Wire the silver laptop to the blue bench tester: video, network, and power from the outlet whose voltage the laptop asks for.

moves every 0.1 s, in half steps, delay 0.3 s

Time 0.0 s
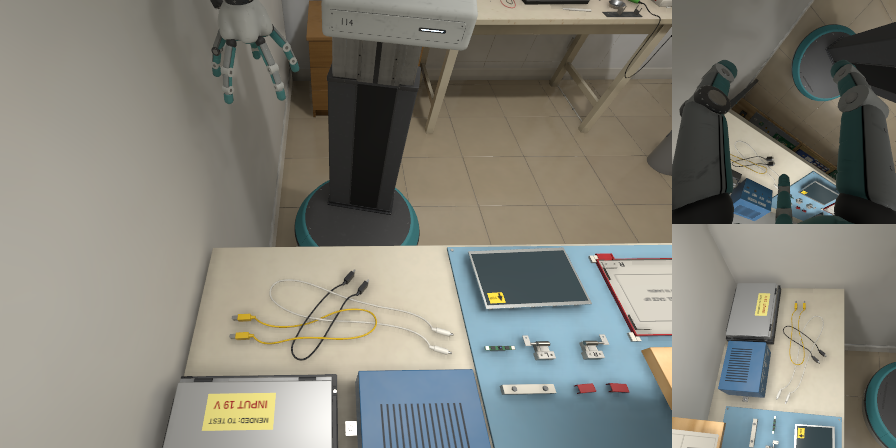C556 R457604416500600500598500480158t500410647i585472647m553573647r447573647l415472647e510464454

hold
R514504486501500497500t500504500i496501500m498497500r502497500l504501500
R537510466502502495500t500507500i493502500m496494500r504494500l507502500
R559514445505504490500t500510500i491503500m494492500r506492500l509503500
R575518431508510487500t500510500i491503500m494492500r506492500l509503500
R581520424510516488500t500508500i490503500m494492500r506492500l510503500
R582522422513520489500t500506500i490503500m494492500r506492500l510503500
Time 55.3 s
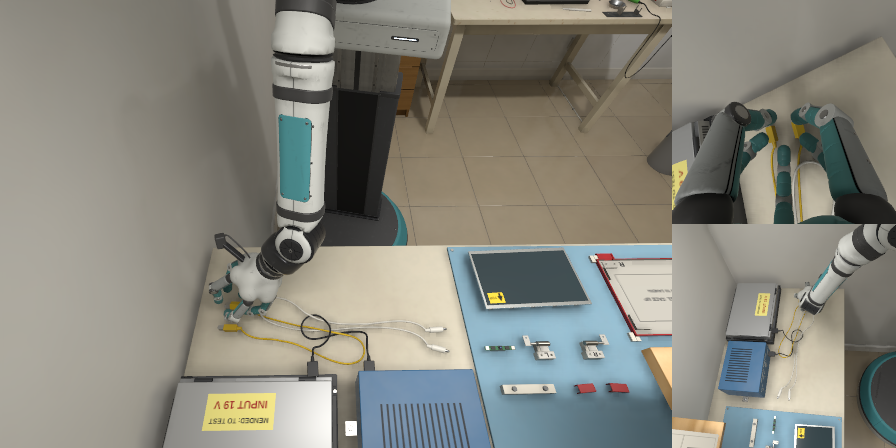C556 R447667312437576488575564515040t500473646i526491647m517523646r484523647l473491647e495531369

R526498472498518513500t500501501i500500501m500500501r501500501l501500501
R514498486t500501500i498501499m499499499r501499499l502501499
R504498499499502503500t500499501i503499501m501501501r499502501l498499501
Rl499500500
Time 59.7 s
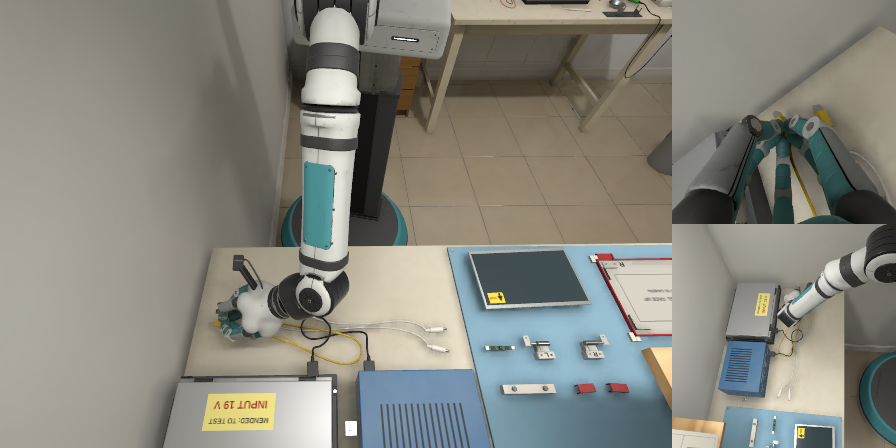C556 R447666302424565502565576499009t500488646i512496647m507509646r491511647l489496646e501547366

R495502504498506494500t500496500i504499500m503504500r497503499l496499500
R490508508498512488500t500492500i507498500m504506500r495506500l493498500
R487510511499514485500t500490500i509497500m506508500r494508500l490497500
R487510511498514484500t500491500i509497500m505508500r495507500l491497500
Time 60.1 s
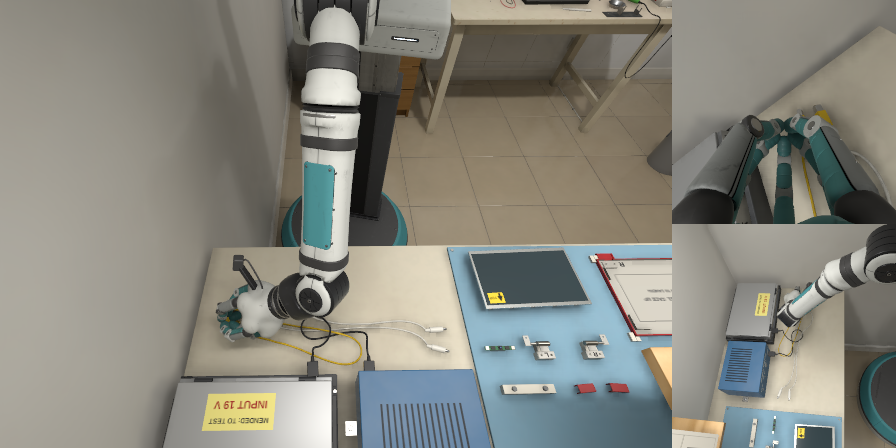C556 R447666302424565502565576498010t500487647i513496647m508510647r493511647l488496647e501547366

R488512508496514484500i506498500
R486510509496514484500r498503500
R487510511498514484500
R487512511499514485500
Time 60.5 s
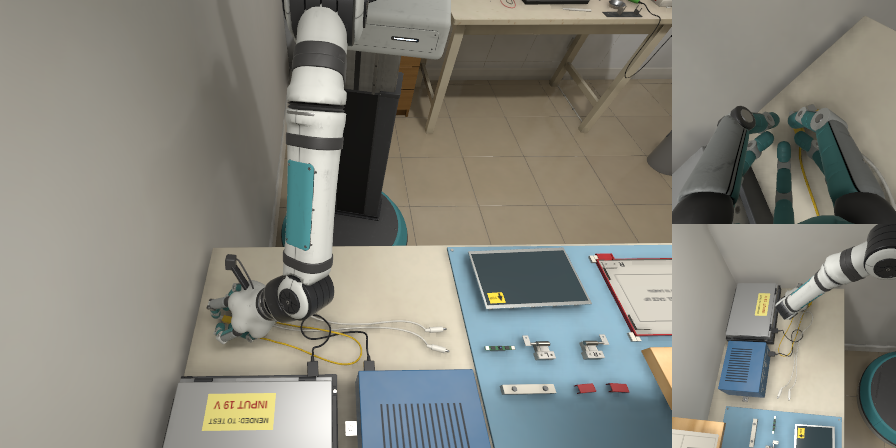C556 R445669304432573509572568490030t500476647i522493647m513518646r487518646l478493647e497548367

R492520507499508492500
R498526505
R503522501499500498500
R506518500
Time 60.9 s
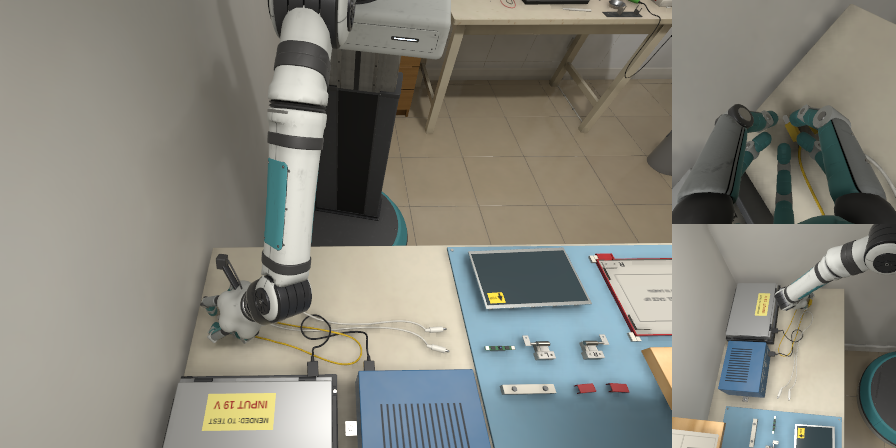C556 R443672306441580514577561482034t500475647i524492647m514520646r485520646l476493647e493549367

R508510499
R507508502
R505506502
Rr499504502
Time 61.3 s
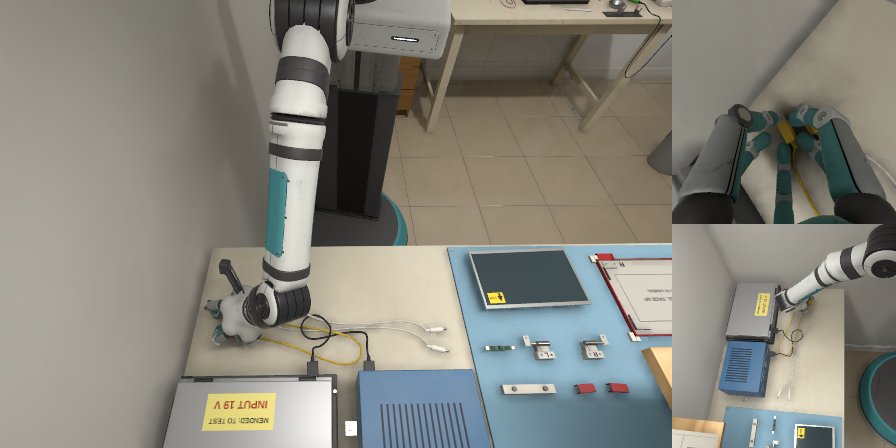C556 R443677306442580514578560482032t500475647i523492647m515519646r486519646l476493647e492554367

Rt500502500i499501500m500503502r500503502l502500500
Rt500506500i495502500m498500502r502500502l505501500
Rt500509500i492503500m496497502r504498502l508502500
Rt500510500i490503500m494495501r506495501l510503500
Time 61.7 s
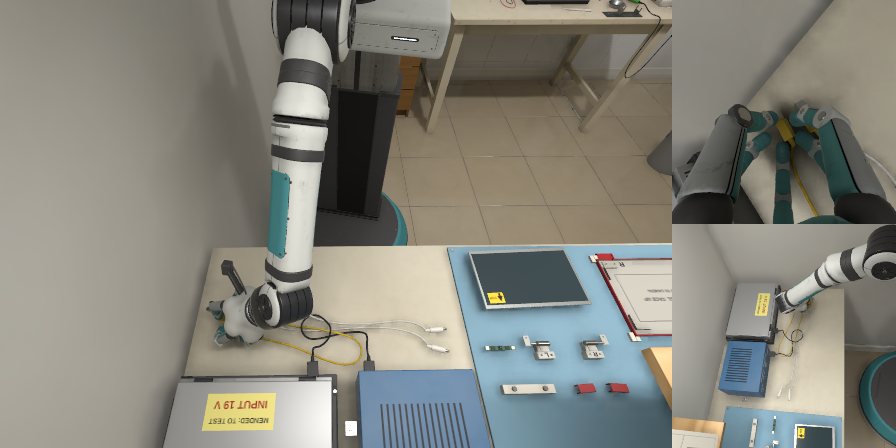C556 R444678305442580514578560481029t500475647i524492647m514516645r486516645l476493647e493555367

Rt500506500i495502500m496498501r504498501l505502500
Rt500505499i494502499m498501500r503499500l506502499
Rt500504498i495502498m495497498r504497498l505502498
Rt500506496i491503495m492493495r507493495l509503495
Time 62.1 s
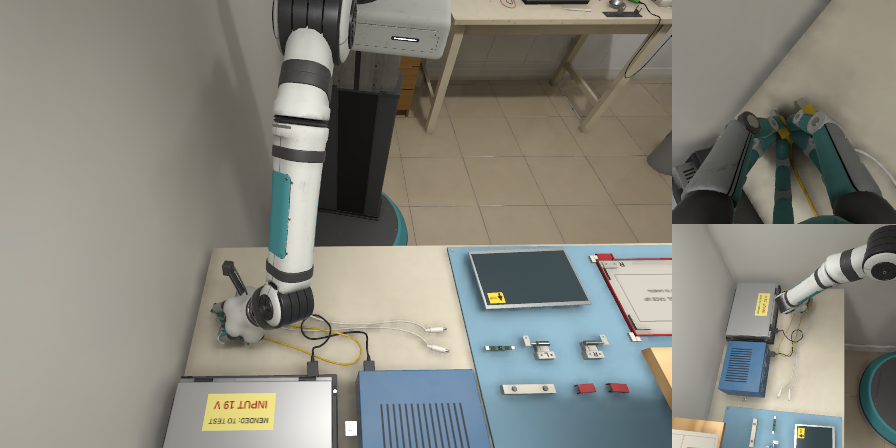C556 R445678305442580514578559481016t500485647i516495647m511512647r489512647l484495647e493555367

Rt500508496i488504493m490490493r510490493l512504493
Rt500507496
Rm491491493r509491493
Rt500502499i494502497m494495496r506495496l506502496
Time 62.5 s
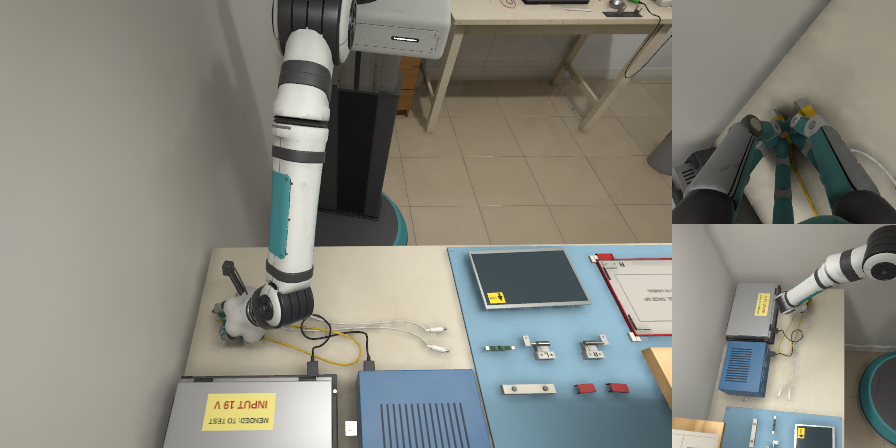C556 R445678306442580514578560482010t500489645i512496646m510510646r490510646l488496646e493555367

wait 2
R499496503t500504498i493503495m493494495r507494495l508503495
R499492503i491503495m492493495r508493495l509503495
R499486503
R499482503t500502499i494502497m494495496r506495496l507502497
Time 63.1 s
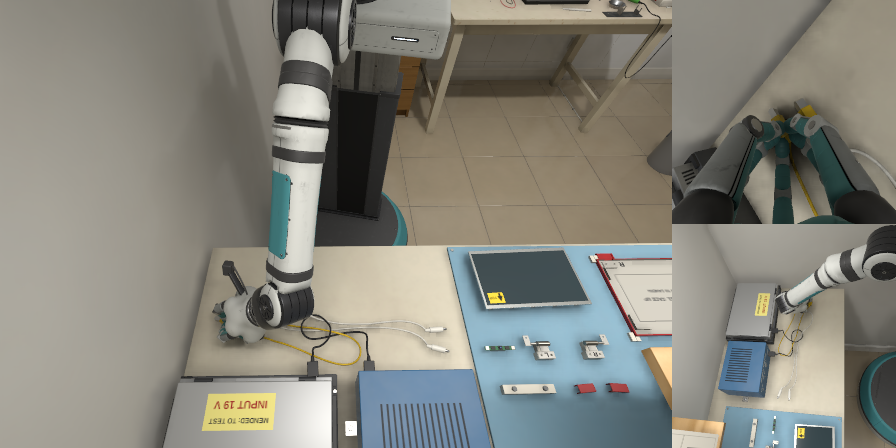C556 R444678306442580514578560482009t500490645i512496646m510510646r490510646l488496646e493555367

R499478503
R498472501m493495496
R499470503t500504498i492503495m493494495r507494495l508503495
R499468503i491503495m492493495r508493495l509503495
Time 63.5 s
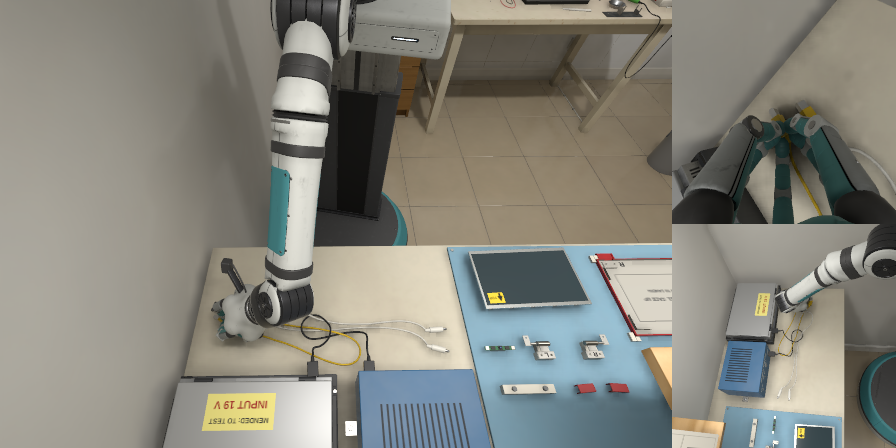C556 R444675306442580514578560482009t500490645i512496646m510509646r490510646l488496646e493552367

R501468502t500506497i490504494m491492494r508492494l510504494
R501470502t500503498i493502496m493495496r506495496l507502496
R499480503
hold
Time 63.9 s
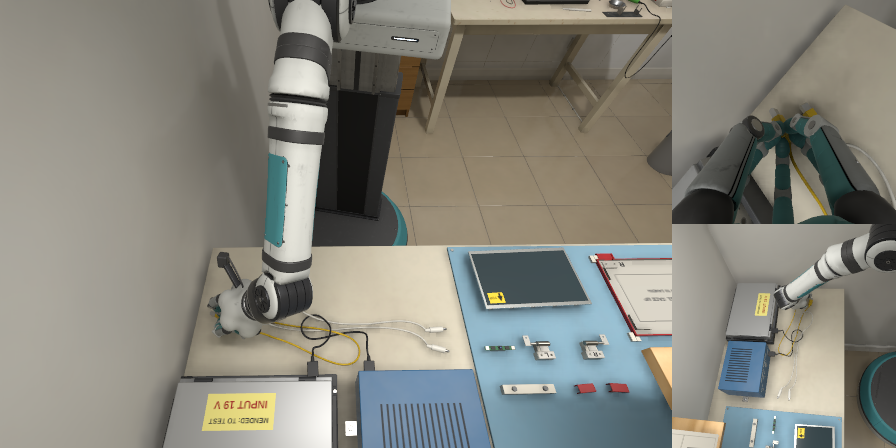C556 R444669306442580514578560482008t500490645i512496646m510509646r490510646l488496646e493547367

hold
Rt500504498i492503495m492494495r507494495l508503495
R503498503t500505497i491503494m492493494r508493494l510503494
R525486499508486504500i490504494m491492494r508492494
R551474494517468505500t500503499i493502497m493495496r506495496l507502497
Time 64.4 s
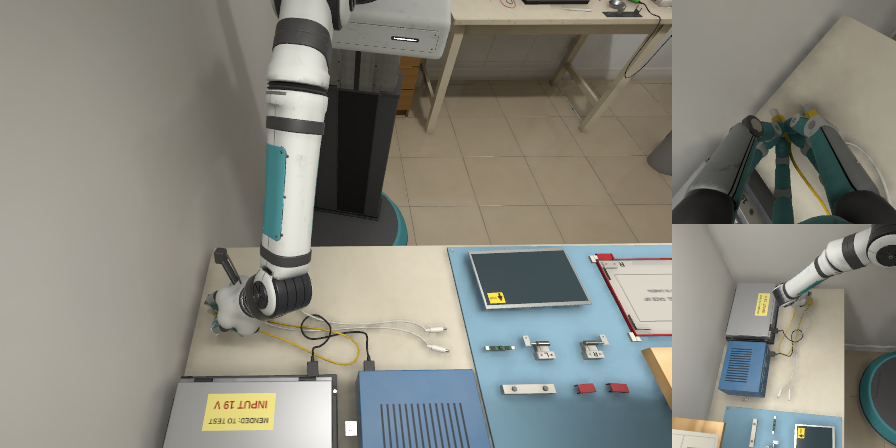C556 R444666305442580514578560482009t500490645i512496646m510509646r490510646l488496646e493543368

R574466493526452508500
R586462492532442512500
R589468493535438515500t500504498i492503495m492494495r507494495l508503495
R586476492537438514500t500505497i491504494m492493494r508493494l510504494
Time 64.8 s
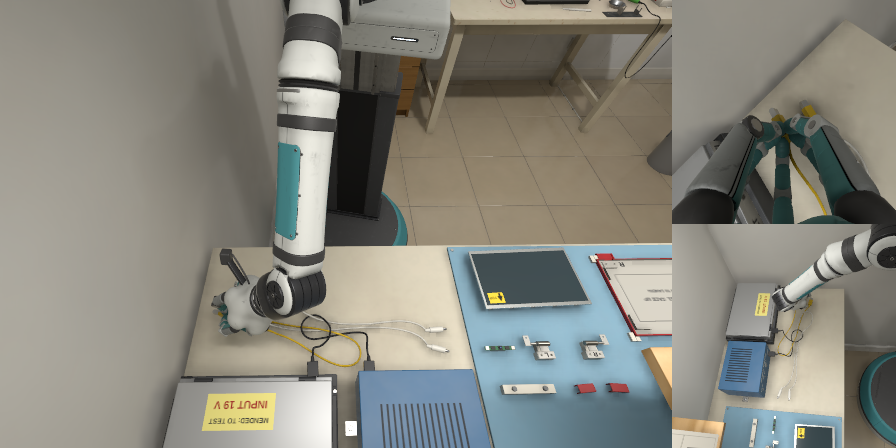C556 R450664305439578512578562494008t500491645i512496646m510509646r490509646l488496646e497540367

R583486494538438516500t500506497i489504494m491492494r509492494l511504494
R581492494537440521500t500503498i493502496m493495496r506495496l507502496
R579496495538440523500
R578498493539442524500
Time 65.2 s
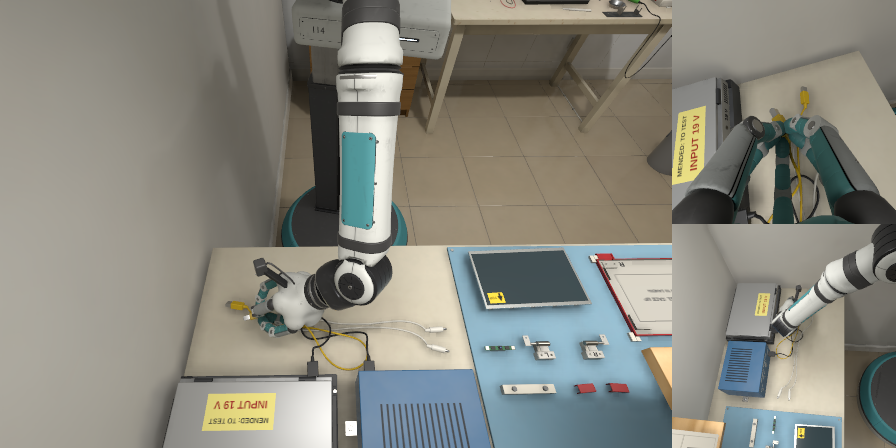C556 R468657302429570501563564543008t500491645i512496646m510509646r490509646l488496646e511535368

R578500493538444529500
R581500494537444531500m493494495r507494495l508503495
R583502494534444535500t500504498i491503495m492493495r508493495l509503495
R583506494533446539500t500505498l510503495
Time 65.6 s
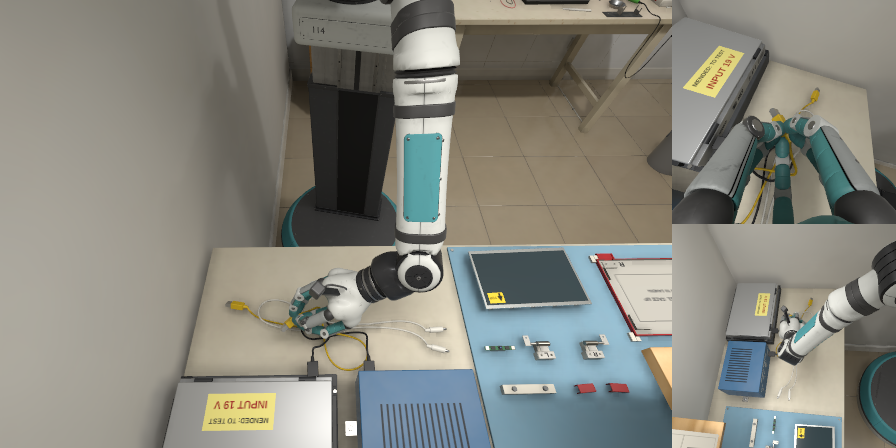C556 R486656300421559485525553581008t500491645i512496646m510509646r490510646l488496646e524536369

R587514494533450544500t500503499i493503496m493495496r506495496l507502496
R593522492529450545500
R597534491523454545500
R596542489516458543500t500503498l508503496
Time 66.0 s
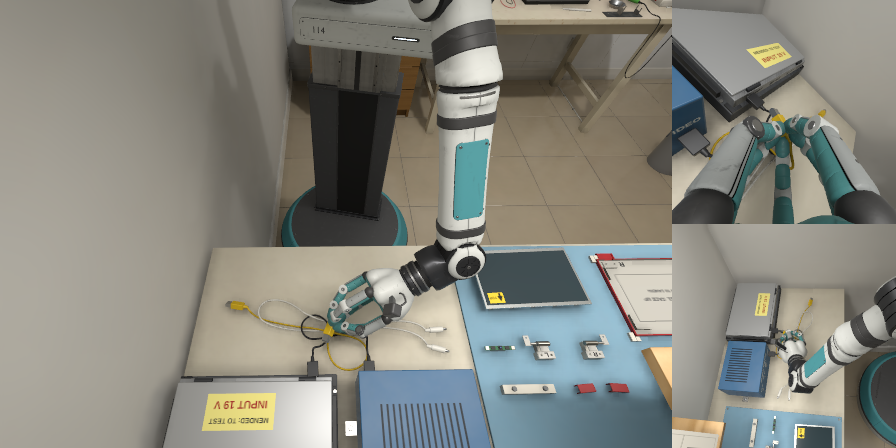C556 R504656298417544465476529593008t500491645i512496646m510509647r491509646l488496646e538543371

R574540480509470531500
R544532476502484516500
R517518481498492505500
R504506494498496501500
